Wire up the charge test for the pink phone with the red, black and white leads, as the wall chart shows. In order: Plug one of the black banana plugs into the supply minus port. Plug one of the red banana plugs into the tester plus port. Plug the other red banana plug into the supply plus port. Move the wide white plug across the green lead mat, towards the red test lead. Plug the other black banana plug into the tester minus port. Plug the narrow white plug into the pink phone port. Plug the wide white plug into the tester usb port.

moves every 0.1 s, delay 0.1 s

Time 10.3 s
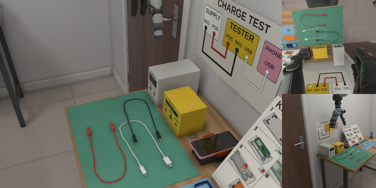C537 R506580448500600500478500598152t500408676i530590678m500590678r470590678e420461387

hold
Ri500503499r500503499
Ri500513494r500513494
Ri500520490r500520490
Ri500528483r500528483
Ri500522485r500522485
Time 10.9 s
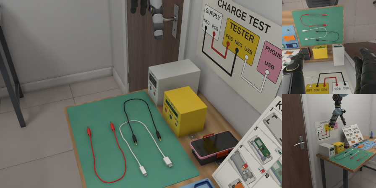C537 R506580448500600500478500598152t500408676i530606671m500590678r470606671e420461387

Ri500512491r500512491
Ri500506495r500506495
Ri500503497r500503497
hold
R499503498500502500500t500504500m500497500
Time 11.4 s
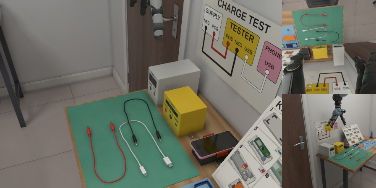C537 R506580448500600500478500598152t500407676i530623658m500590678r470623658e420461387

R498509496501505500500t500507500m500493500
R497514494501508499500t500510500m500490500
R497515493501509499500t500510500m500490500
R496514494501509499500t500510499m500490499
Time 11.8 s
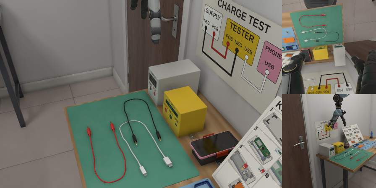C537 R505583447500600501484499599145t500414676i530621660m500583679r470621660e420461387

R496514494501508500500t500508499m500490499
R496515493501509499500t500507500m500490500
R497517493501510499500t500506500m500490500
R496518493501511499500t500507500m500489500
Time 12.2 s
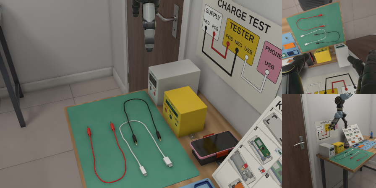C537 R504589445501600502497498600122t500425676i530621660m500570678r470621660e420461387

R496518492502510499500t500507500m500488500
R496518492502510499500t500508500m500488500
R495518492501510499500t500508499m500488500
R495518493501511499500t500509499m500489497
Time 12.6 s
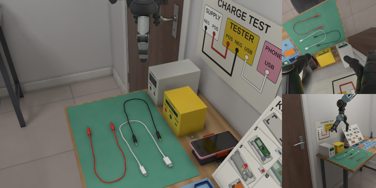C537 R502597441503600504513496599098t500433676i530621660m500554678r470621660e420461387

R496518493501511499500t500509500m500489492
R496517492501511499500t500509500m500489487
R496518492501510498500t500510500m500490485
R496518492501510498500t500510500m500490490
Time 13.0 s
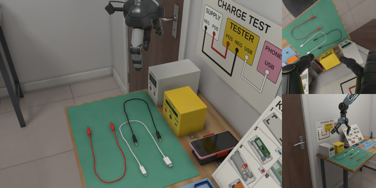C537 R501603439505600505527494596075t500442676i530621660m500541670r470621660e421461388

R496518492501510499500t500510495m500490495
R496518492501511499500t500510490m500490499
R496518493500511499500t500511486m500489500
R495517492500510498500t500510486m500495500
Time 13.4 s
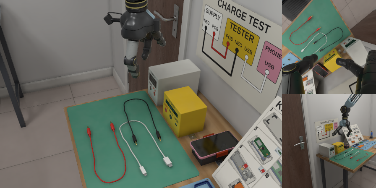C537 R500611436507600505540493591050t500455672i530621660m500528660r470621660e422462389

R495517492501510498500t500510491m500495500
R496518492501510498500t500508496m500498500
R496518493501511499500t500507499
R496518493500511499500t500506501
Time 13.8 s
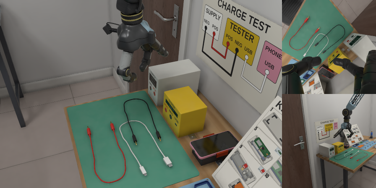C537 R498619432510599505554491583029t500468657i530621660m500521660r470621660e423463392

R495518492500511498500t500506501
R495518492500510498500t500505500
R495518492500510498500t500500499m500499499
R496518493500510499500t500502499i500502498m500495498r500502498
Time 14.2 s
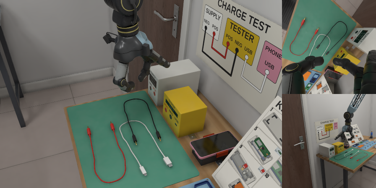C537 R496625429512599503565489575024t500474658i530621660m500521660r470621660e424465395

R496518492500511499500t500501500i500504497m500499500r500504497
R496518493500511498500t500501500m500499500
R496518492500511498500t500503500m500502501
R496518492500510498500t500502500
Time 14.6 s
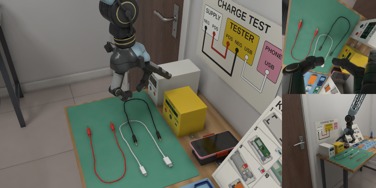C537 R494633426515599501577488563020t500475658i530624658m500519660r470624658e427467401

R496518492500510498500
R496518493500511498500m500501500
R495518493500511499500
R496518492500510499500
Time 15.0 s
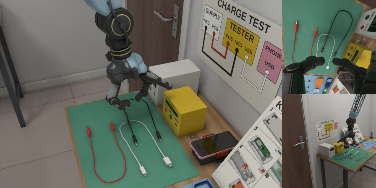C537 R493640423517599499584486553020t500477658i530625657m500520660r470625657e429470405

R496517492500509498500
R496517494499509498500
R496517495499509498500
R496518494499509499500
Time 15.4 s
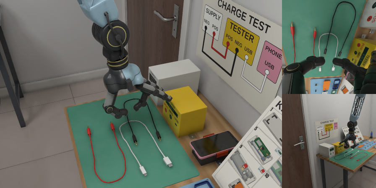C537 R491647420518598497590484541020t500477658i530625657m500520660r470625657e431474412

R497518493500509499500
R497516495500508499500
R498513497500505499500
R499510499499503499500
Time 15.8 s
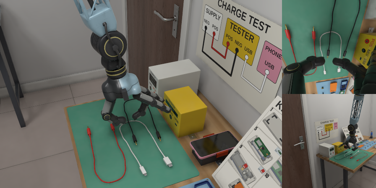C537 R490655418519598494594483528020t500477658i530625657m500520660r470625657e434479419

R500509499500502499500
R500510500500502500500
R499510499500503500500
R500508499
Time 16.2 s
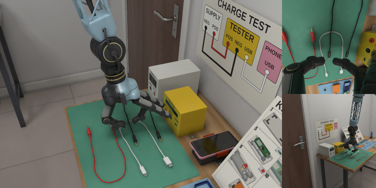C537 R490659417519598493595483525020t500477658i530625657m500520660r470625657e437482422

hold
hold
hold
hold
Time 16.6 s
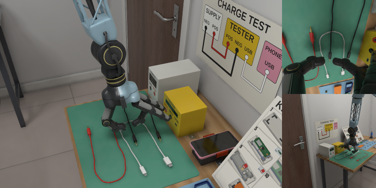C537 R490660417520598492596483524020t500477658i530625657m500520660r470625657e437483422

hold
hold
hold
R504509503
R509517506
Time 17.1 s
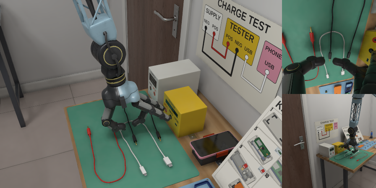C537 R490660417520598493596483524020t500477658i530625657m500520660r470625657e437483422

R510523507
R507520505
R502516501
R501511500
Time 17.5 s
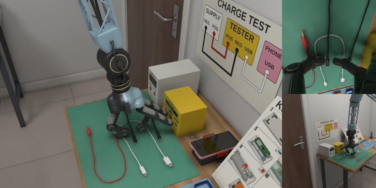C537 R493668420519598492596483524020t500477658i530625657m500520660r470625657e442490426

R501509500
R500508500
R500506500
Rt500500501
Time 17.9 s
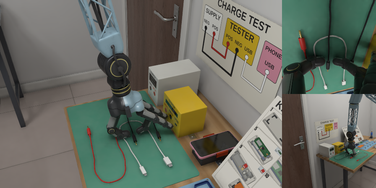C537 R493671419519598492596483524019t500478656i530625657m500520660r470625657e445493427

hold
Rt500499502
Rt500499503
Rt500502502m500497500
Rt500504502m500495500
hold
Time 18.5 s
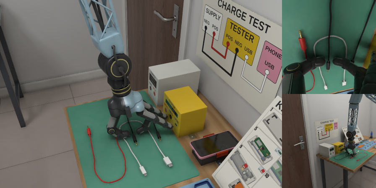C537 R493671419519598492596484524017t500478656i530625657m500519660r470625657e445493426

Rt500498501m500495500
Rt500498501m500495500
Rm500495500
Rm500495500
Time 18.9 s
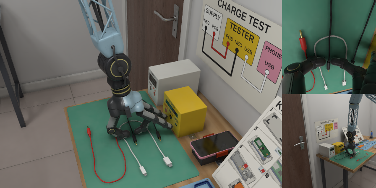C537 R493671419519598492596484524012t500479656i530625657m500514660r470625657e445493426

Rm500495500
Rm500495500
Rm500495500
Rm500495500
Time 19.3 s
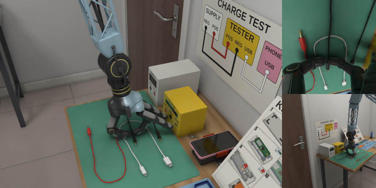C537 R493671419519598492596484524006t500478656i530625657m500508660r470625657e445493426

Rt500502501i500499501m500498499r500499501
Rt500505500i500496504m500496497r500496504
Ri500493506r500493506
R502502501i500493506m500496498r500493506
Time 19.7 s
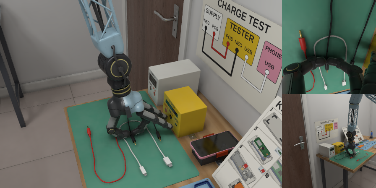C537 R493671419519598492596484524002t500479656i530624658m500504659r470624658e445493426

R502499501t500504500i500495504r500495504
R502494501t500505499i500494505m500496498r500494505
R501489501t500506499i500493505m500495498r500493505
R500484500t500506499i500493505m500494497r500493505
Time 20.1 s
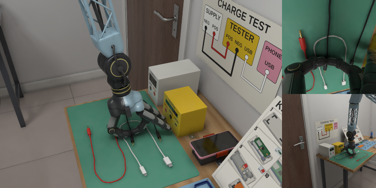C537 R493671420519598492596483524000t500481657i530616664m500502658r470617664e444492426

R500481500t500504499m500496498
R500484500t500503499i500496503m500496498r500496503
R500491500i500497502r500497502
Ri500499500r500499500
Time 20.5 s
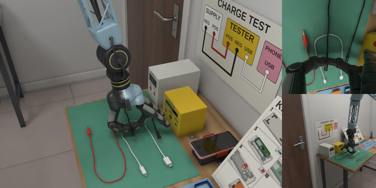C537 R493664420520598493595483524000t500483657i530610669m500503659r470610669e440487425

Rt500503499i500502498r500502498
Ri500500499r500500499
R500498500i500496502r500496502
R500488502500494500500i500495503r500494503
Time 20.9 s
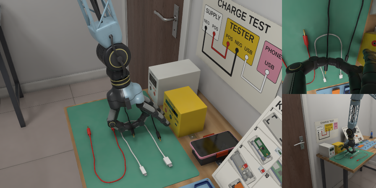C537 R493663420520598493596483524000t500483658i530608669m500503660r470608669e440486424

R499478507501485500500i500495503
R496475520502471500500t500504499m500495498r500497502
R494481534502460501500t500504498i500496502m500494497r500496502
R494490545502454501500t500505498i500495502m500493496r500495503
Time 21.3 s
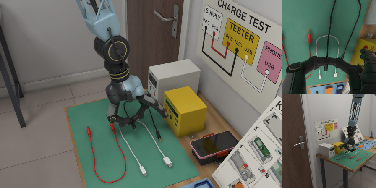C537 R492656425521598500585482549000t500483658i530603672m500503660r470603672e437479415

R494496549503452502500t500506497i500494503m500492495r500494503
R492500548503452503500t500507497m500491495
R493501547503453503500i500497502m500490494r500497502
R493501549503453503500i500498501r500498501
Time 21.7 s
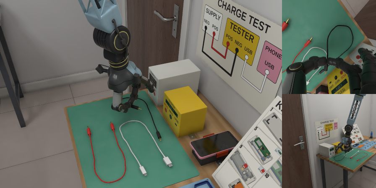C537 R489654444514598513538482591000t500483658i530597675m500503660r470597675e445481401

R493501551503451504500t500507496i500498501r500498501
R494506546502453504500
R496514539502458503500
R502519529501471503500
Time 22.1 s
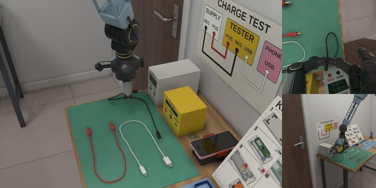C537 R486655461500598519483481597000t500484658i530595676m500503660r470595676e457490391

R511518517501486502500
R513512507501496501500
R508506503m500491494
R503502501t500506497r500499500
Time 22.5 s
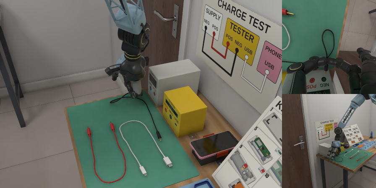C537 R489662469492598519458480588000t500484658i530595676m500503660r470595676e468504389

Rt500504498i500499500m500494497
Ri500502499m500495497r500503499
Ri500505498r500505497
Ri500506497r500506497
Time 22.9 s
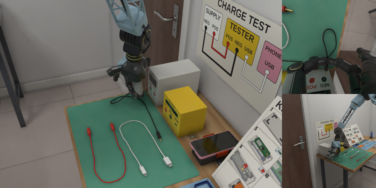C537 R490662470492598519458479588000t500483658i530595676m500503661r470596676e468504388

Ri500505497r500505498
hold
hold
R505500502
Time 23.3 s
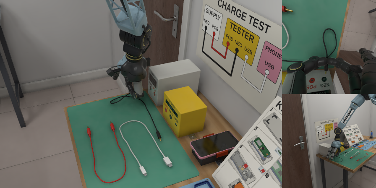C537 R490662470492598519458479588000t500483658i530601673m500503661r470602673e468504389

R510501504500501500500i500501500r500501499
R514501505
R513501504500502500500
R511502504500501499500
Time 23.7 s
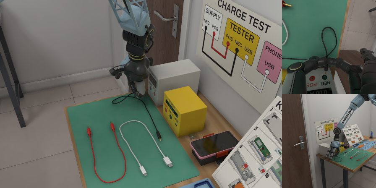C537 R493662471492598519459479589000t500484658i530602673m500503661r470602673e469506389

R508503503501500498500
R507500502503499493500
R505495500506498489500
R502494501505498490500r500499500
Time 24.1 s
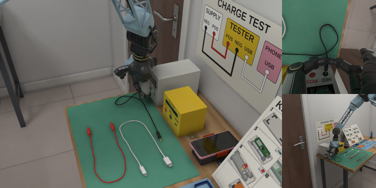C537 R497663472498598522458479588000t500483658i530602673m500503661r470603672e467504391

Ri500498501m500494496r500497501
Ri500499500r500499500
Ri500502499r500502499
Ri500504498r500504498
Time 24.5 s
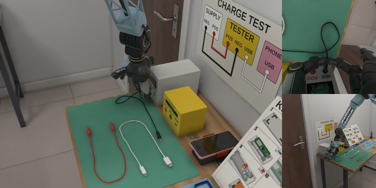C537 R497662472503597525456479587000t500483659i530601673m500503661r470601673e465502392

Rt500505497m500493496r500503499
R502498501t500506496i500500499m500492495r500501500
R504498501i500498501r500498501
R507497502t500507496i500496502m500491494r500496502
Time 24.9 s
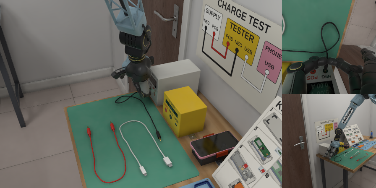C537 R498662472504597525456479587000t500483659i530603672m500503661r470604672e466502392

R509497503i500495503m500490494r500495503
R509497503i500495503m500490493r500495503
R511497503i500495502r500495502
R512497504
